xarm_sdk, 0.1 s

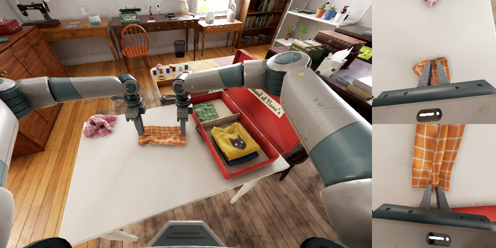R 591 15 20, -14 -1 -99, 99 0 -14, 16. L 591 234 19, -14 1 -99, 99 0 -14, 16. Base. Head 0 48. Camera 135 1 588, 67 0 -75, 0 -100 0
right.set_servo_cartesian([590.9, 14.6, 19.9, -172.2, 0.3, 90.1])
right.set_gripper_position(105)
left.set_servo_cartesian([591.0, 234.1, 19.1, -172.2, -0.3, 90.2])
left.set_gripper_position(105)
base.move(0.0, 0.0, 0.0)
head.move(0.0, 48.0)

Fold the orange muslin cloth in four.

right.set_servo_cartesian([613.1, 14.8, 18.9, -178.1, 0.2, 90.2])
left.set_servo_cartesian([613.0, 233.7, 19.1, -178.1, 0.1, 90.2])
base.move(-0.1, 0.0, 0.0)
